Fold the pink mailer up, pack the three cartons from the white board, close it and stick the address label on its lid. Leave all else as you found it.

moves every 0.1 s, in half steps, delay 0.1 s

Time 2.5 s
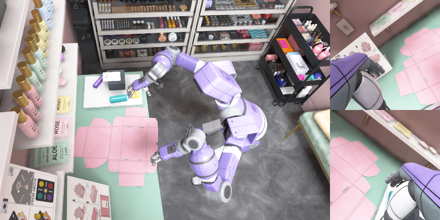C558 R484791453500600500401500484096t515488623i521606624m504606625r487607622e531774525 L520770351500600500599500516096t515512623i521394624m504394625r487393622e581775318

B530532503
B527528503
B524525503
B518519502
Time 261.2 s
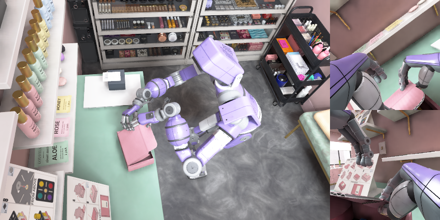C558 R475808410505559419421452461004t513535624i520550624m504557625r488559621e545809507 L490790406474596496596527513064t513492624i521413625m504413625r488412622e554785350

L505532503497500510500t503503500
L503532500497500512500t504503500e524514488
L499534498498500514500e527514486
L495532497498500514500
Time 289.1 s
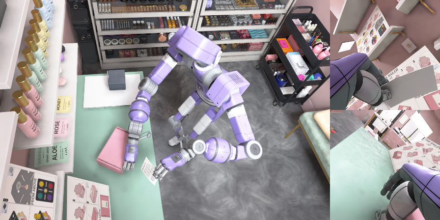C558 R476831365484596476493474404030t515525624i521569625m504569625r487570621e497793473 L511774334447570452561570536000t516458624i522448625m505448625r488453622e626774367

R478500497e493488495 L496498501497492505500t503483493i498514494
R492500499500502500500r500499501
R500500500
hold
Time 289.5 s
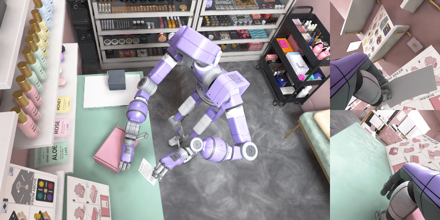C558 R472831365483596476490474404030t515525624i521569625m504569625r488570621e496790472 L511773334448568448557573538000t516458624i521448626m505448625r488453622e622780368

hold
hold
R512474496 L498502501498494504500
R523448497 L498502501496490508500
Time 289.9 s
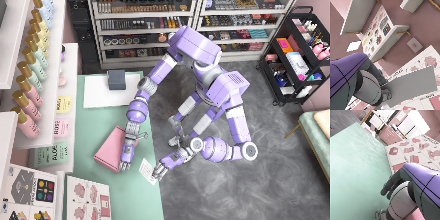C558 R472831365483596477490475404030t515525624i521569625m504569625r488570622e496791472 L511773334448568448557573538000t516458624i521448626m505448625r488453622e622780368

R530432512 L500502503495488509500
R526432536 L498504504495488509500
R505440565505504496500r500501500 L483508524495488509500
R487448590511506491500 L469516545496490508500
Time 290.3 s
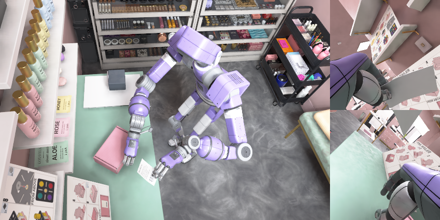C558 R478816369483596476489474404030t515525624i521569625m504569625r488569622e493791476 L510774335448562441548578540000t516458624i521448626m505448625r488453622e619787371

R478454604514508489500 L461518557495490507500
R477456606514508489500e457488568 L461518557495490507500e437554533
R477454606514508489500e457482568 L461520557496490508500e437550537
R475454604514508489500 L461518557496490508500e438546541
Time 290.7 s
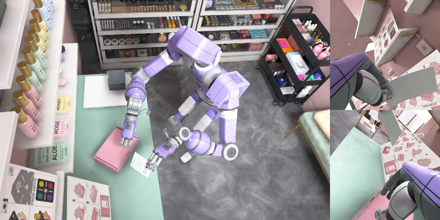C558 R474806392489598486482484403030t515525624i521569625m504569625r488570622e485790490 L502778347449557435540582541000t516458624i521448626m505448625r488453622e607800378

R475454607514508489500 L459520558495490507500e438544547
R475454607513508487500 L461520557495490507500e442538549
R474456602514508489500 L459522558496490508500e441534552
R479460589513508490500 L457520562498490507500e443528553
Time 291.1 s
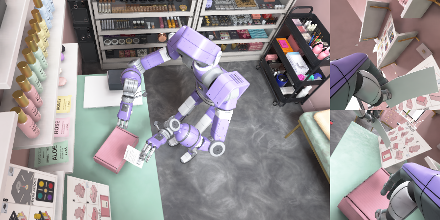C558 R469796416496600495475494403030t515525624i521569625m504569625r488570622e478786505 L493782359451552430532585541000t516458624i521448626m505448625r488453622e594810388

R488476553 L449524571498494504500e440524556
R495492519505502496500 L442528582497496502500e438520560
L439530587497496502500e436516564
R499502498 L441528583e441508560
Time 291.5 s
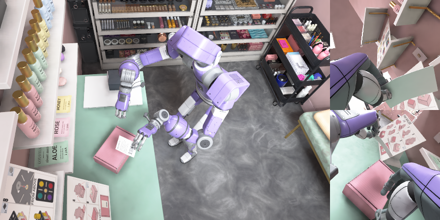C558 R467792425500600500472500404030t515525624i521569625m504569625r488570622e475783512 L482787376453549426527587541000t516458624i521448626m505448625r488453622e580815401

R498506494 L448532570497498502500e455504549
R495508491 L459536551495500504500
R493512485 L468540531494500505500
R492514481 L475540517492500506500
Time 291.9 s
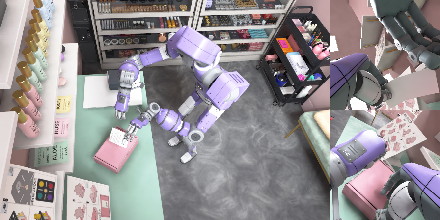C558 R466793424500600500472501404030t515525624i521569625m504569625r488570622e475783511 L472794389453545424524589538000t516458624i521448626m505448625r488453622e570817412

R491514479 L485538507
R492514481 L494534502497502502500
R492516481 L498534501
R492516481 L500532500497500500500
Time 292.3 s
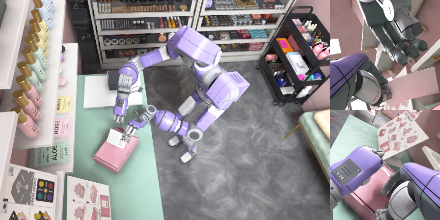C558 R465796420500600501472501404030t515525624i521569625m504569625r488570622e476783508 L469802391452541422521591535000t516458624i521448626m505448625r488453622e569817414

R492516481 L500526500
R492516481 L500520500
R491514479 L500518500
R489514480 L502516499
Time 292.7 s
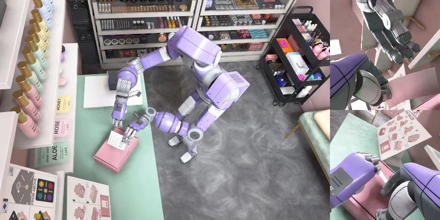C558 R463800415500600501472501404030t515525624i521569625m504569625r488570622e477784505 L469807391452540422521592534000t516458624i521448626m505448625r488453622e570817415

R491516482 L502514499
R492516481 L500514500
R492514481 L501514502500502500500
R492514481 L504512502500504500500
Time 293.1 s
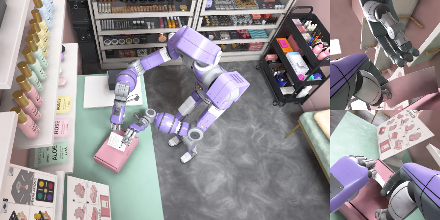C558 R461803411500600501472501404030t515525624i521569625m504569625r488570622e478785502 L469811391452540422521592534000t516458624i521448626m505448625r488453622e571818415

R492516481 L506512501500504500500
R492516481 L503514500501504502500
R491514482 L503514500500504500500
R491514482 L503512500500504500500
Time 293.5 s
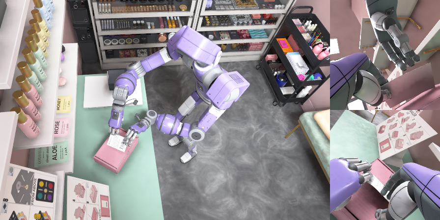C558 R459807407500600501472501404030t515525624i521569625m504569625r488570622e478785498 L470814391449540424522592533000t516458624i521448626m505448625r488453622e573818415

L503506500
R500502497
R500500500
hold
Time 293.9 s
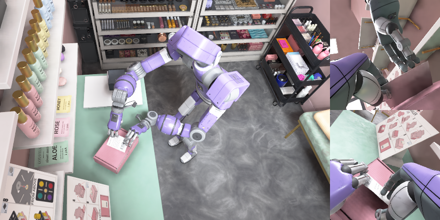C558 R458808405500600500472500404030t515525624i521569625m504569625r488570622e479785496 L470815391448540425523592533000t516458624i521448626m505448625r488453622e574819414

R500502500 L498500501
R498514501 L497500502
R498524501 L496500501
R497530502 L494500502
R498528501
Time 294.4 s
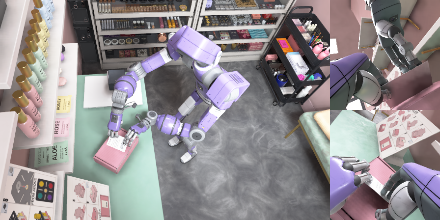C558 R458811405500600500472500404030t515525624i521569625m504569625r488570622e480786497 L470815392448540424523592533000t516458624i521448626m505448625r488453622e573819415

R500518503 L498500501
hold
R500500500
hold
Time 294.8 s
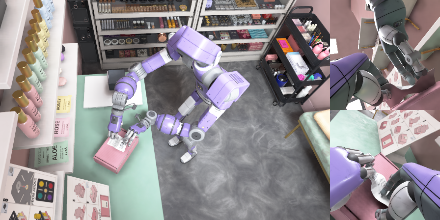C558 R457815405500600500472500404030t515525624i521569625m504569625r488570622e480788498 L469815392448540424522592533000t516458624i521448626m505448625r488453622e573818415

R500502500
R500518500
R500532500
R500524500
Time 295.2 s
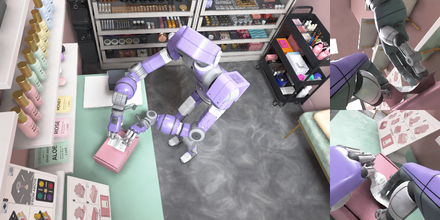C558 R457816405500600500472500404029t515525624i521569625m504569625r488570622e481788498 L469815392448540424522592533000t516458624i521448625m505448625r488453622e573818415

R500512500500498500500
L500500500
hold
Ri500502501m500501501 Lt501486495i499509496m500505497
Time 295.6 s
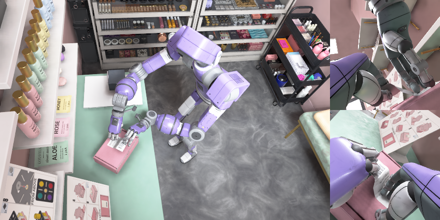C558 R457819405500600500473500404029t515525624i521568625m504568625r488570622e481790498 L469815392448540424523592533000t516459624i521449625m505448625r488453622e573818415

R500508500 Lt500495499i500503499m500502499
R500512500m500502501 Lt500501500i500499500m500499500r500499500
R498512501 L499500498t500501500i500498500m500499500r500498500
R500512503 Lt500501500i500498500m500498500r500497500
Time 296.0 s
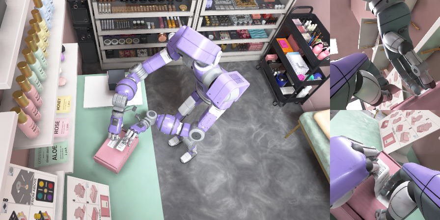C558 R457819405500600499472499404029t515525624i521569626m504568625r488570622e482790498 L469815392448540424522592533000t516461625i521449625m505447625r488453622e573818415

R500514503 Lt500502500i500497500m500497500r500497500
Lt500506499i500493500m500494500r500493500
R498516501t500499500m501502501 Lt500511499i500489500m500490500r500488500
Lt500512499r500489500
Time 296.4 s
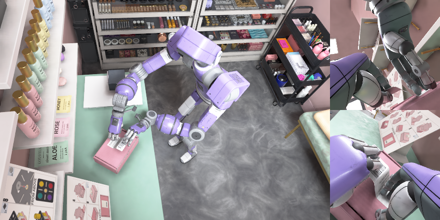C558 R457819405500600499473499404029t515525624i521569626m504569625r488570622e482790498 L469815392448540424522592533004t515463624i521445625m505444625r488449622e573818415

Lt500510500r500491500
Lt500507500r500495500
Rt499500501i499502500
Lt500501500
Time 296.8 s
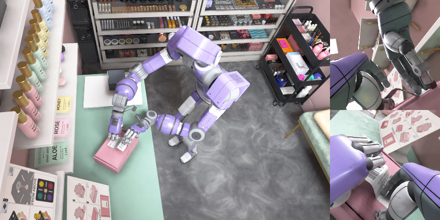C558 R457819405500600499472499404030t516524624i521569626m505569625r488570622e482790498 L469815392448540424522592533025t515475624i521436625m505436625r488436622e573818415

Ri500503500m499503502
R501516502m499503501 L499500498t500498501
Ri501499500 Lt500497501
Rt499499500 Lt500497501
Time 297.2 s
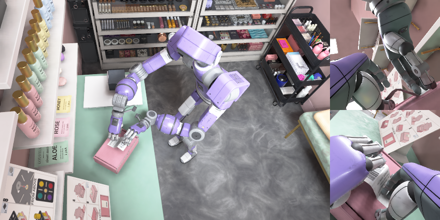C558 R457819405500600500472500404030t515525625i520571625m504569625r488570622e482790498 L469815392448540424522592533026t515476624i521436625m505436625r488435622e573818415

L499498498t500497500
Ri500498500 Lt500497500
L498498497
Rt499499500 Lt500498500
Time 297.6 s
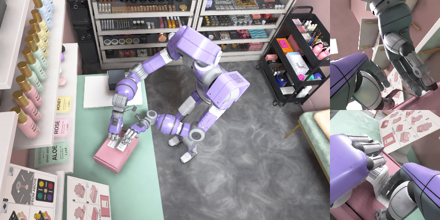C558 R457819405500600499472499404030t515524625i521570626m504570625r488570622e482790498 L469814392448540425522592533022t515473625i521436625m505436625r488435622e573818415

Rm500502501 L498498497500498500500
R500518503
L500500503e498498494
L502502506
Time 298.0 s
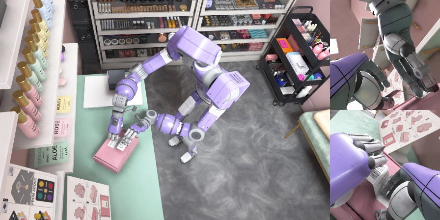C558 R457819405500600499472499404030t515524624i521569626m504570625r488570622e482790498 L469814392449540424522592533021t515472625i521436625m505436625r488435622e572818415

Ri501499499 L505502509
Rm500502501 L506500511
L505500509
Ri500501500 L505502509
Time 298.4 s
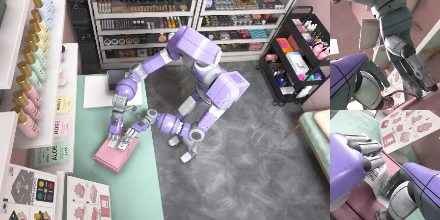C558 R457819405500600499472499404029t515524624i521568625m504570625r488570622e482790498 L470814394449540424522592533020t515471625i521436625m505436625r488435622e573819415

L505502509t500501500
Ri500501501m500501502 L503500508
Ri500502501 L501500504
hold
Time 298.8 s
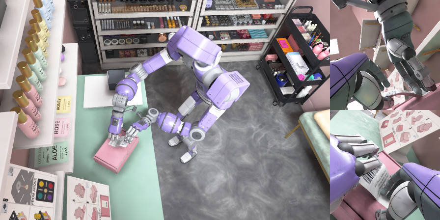C558 R457819405500600499472499404029t515524624i521568625m504569625r488570622e482790498 L472814396449540424522592533021t515471625i521436625m505436625r488435622e574819416

hold
hold
Rm500503501
hold
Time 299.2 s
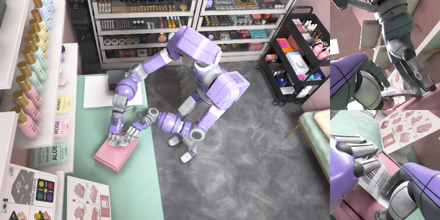C558 R457819405500600499473499404030t515524624i521569625m504569625r488570622e482790498 L472814396449540424522592533021t515472625i521436625m505436625r488435622e574819416

Ri499501500 L496502498
hold
hold
hold
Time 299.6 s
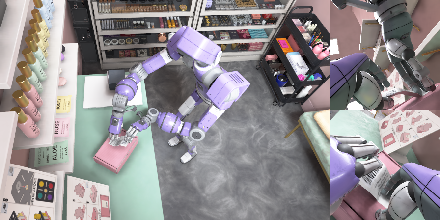C558 R457819405500600499473499404030t515524624i520570625m504569625r488570622e482790498 L472814396449540424522592533021t515472625i521436625m505436625r488435622e574819416

Ri501500500 L500500500505500496500t501501499
Ri501499500 L501502502511502491500
L502502503514502492500
hold
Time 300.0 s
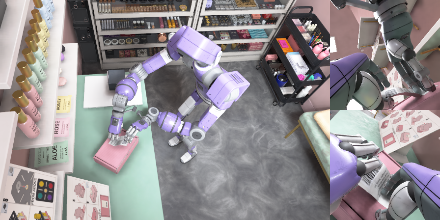C558 R457819405500600499473499404030t515524624i521570625m504569625r488570622e482790498 L472814396449544426525590536021t515472624i521436625m505436625r488435622e574819416

hold
Lt500495499i500503499m500502499r500504500
Lt500488497i500507498m500504499r500505500
Rm499503502 L498500501t500492499i500504499m500502499
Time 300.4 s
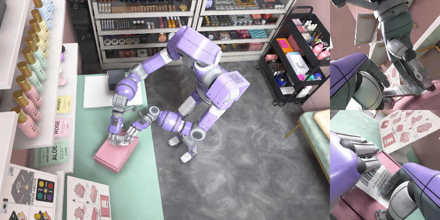C558 R457819405500600499472499404030t515524624i521570625m504569625r488570622e482790498 L472814397450548428527588539021t516472624i521436625m505436625r488436622e575820417

L501500504i500502499m500502499r500503500
L505500506i500501500m500503499
L506502508m500504499r500502500
Rt501500500 L505502506t498498499
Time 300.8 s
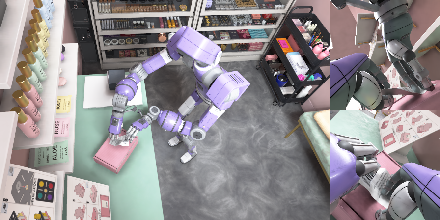C558 R458819405500600499473499404030t514524624i521569625m504569625r488570622e482790498 L473814397450548428527588539013t517467623i521441624m505437625r488441622e575820417

Lm500503500r500502500
Lt498499500i500499501
hold
Rt501500501m500504502 Lt498499500r500501500
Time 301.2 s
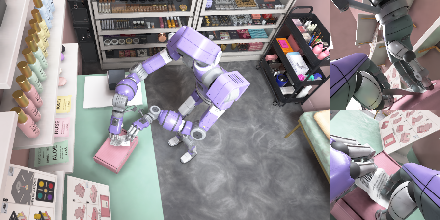C558 R458819405500600499473499404029t514524624i521569625m504568625r488570622e482790498 L473814398450547428527588539013t517468623i521442624m504438625r488443622e575820417

Rm500505502 L498500497t498500500r500501500
L496500488t499500500
L495502481r500501500
Rt501499500 L495502481t499503501i500495501m499496501r500491500
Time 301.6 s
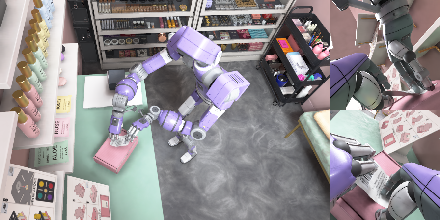C558 R458819405500600499473499404029t515525625i521569625m504569625r488570622e482790498 L473814397450548428527588539013t516468624i521441625m505440625r488444622e575820417

L493500482r500493500
L493500482m500496500r500492500
Rt501498500m500504501 Lt498500500r500497500
Lt499500500
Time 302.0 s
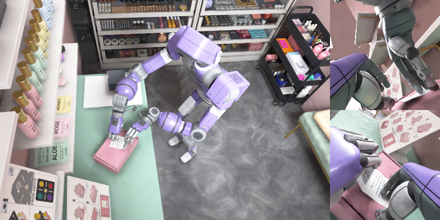C558 R458819405500600499473499404029t515525624i521569625m504570625r488570622e482790498 L472814394450548428527588539020t515472625i521436626m504436626r488437622e575820415

hold
hold
R500516503t500498501m500503502 L496502495
R499514506503502498500 L495502491
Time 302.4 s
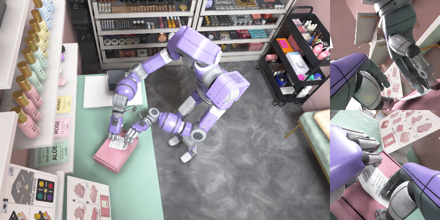C558 R457819405500600499473499404030t515525624i521569625m504570625r488570622e482790498 L472814393450548428527588539021t515472625i521436626m504435625r488435622e575819415

Rt500497501i500501500m500502502 L494502487t500499499
L493502485t500498499
L494502489
Rm499500501
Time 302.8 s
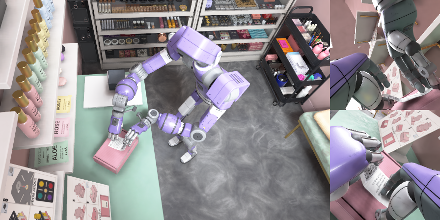C558 R457819405500600499472499404031t515525625i521570625m504571625r488570622e482790498 L471814391450548428527588539021t515471624i521436626m504435625r488435622e574819414

L499500498t499499500
R499514506
Ri500499500m500499501
hold
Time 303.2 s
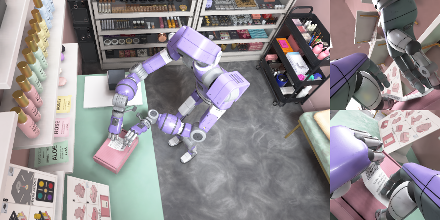C558 R458819405500600499472499404031t515525625i521570625m504571626r488570622e482790498 L471814391450548428527588539020t515470624i521436626m504435625r488435622e574819414

Rm500498501 Lt500500501
Rt500497500
R498508504m500497501
R498502504 L499500498
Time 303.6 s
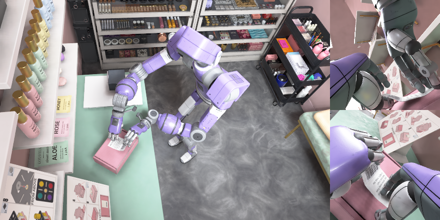C558 R458819405500600499472499404032t515523625i521569625m504571626r488570622e482790498 L471814391450548428527588539020t515471625i521436626m504435625r488435622e574819414

R498496504t500501500m500497500 L499498498
R500490503t500502500 L497498500
R500486500m500499499 L494496502
R500488500t500502500m500500499 L491494505
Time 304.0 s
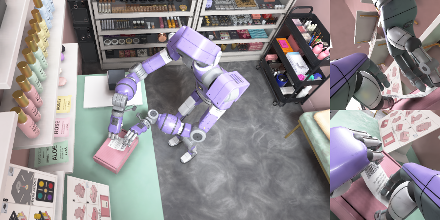C558 R457818406501600500472501404031t515523625i521569625m504569626r488570622e481789498 L470814391450548428527588539020t515470625i521436626m504435625r488435622e574819414

Rm500501499 L489500506
L489504506
R500500500 L492504503
hold
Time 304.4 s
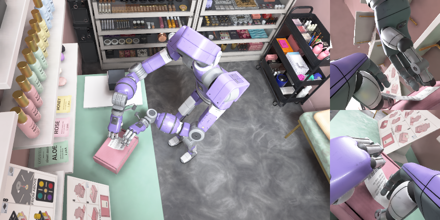C558 R457817406501600501472501404029t515524625i521569625m504569625r488570622e481789498 L468814392450548428527588539020t515470625i521436626m504435625r488435622e572818415

hold
hold
hold
hold
L503500500
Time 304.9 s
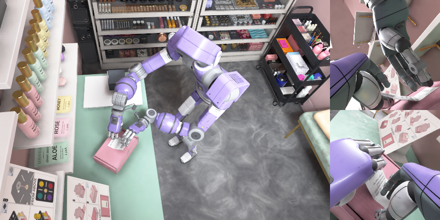C558 R457816406501600501472501404030t515524625i521569625m504569625r488570622e481789498 L468814392450548428527588539020t515470625i521436626m504435625r488435622e572818415

hold
hold
L500502500
hold
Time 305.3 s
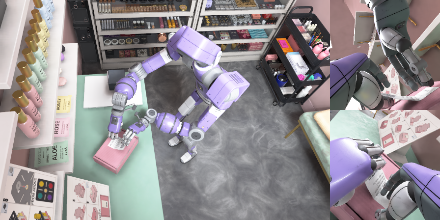C558 R457816406501600501472501404030t515524625i521569625m504569625r488570622e481789498 L468814392450548428527588539020t515470625i521436626m504435625r488435622e572818415

hold
R499502498503500500500
R493506488514500499500
R490510477525502496500
